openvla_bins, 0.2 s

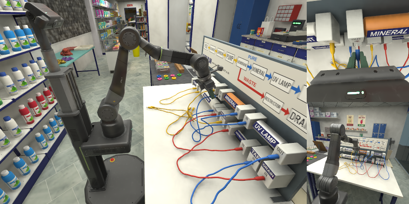R 342 -36 866, 48 74 47, 7 50 -86, 12. Base. Camera 635, -5 -86 -51

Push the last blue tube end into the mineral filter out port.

134 128 128 128 128 125 1 128 128 128
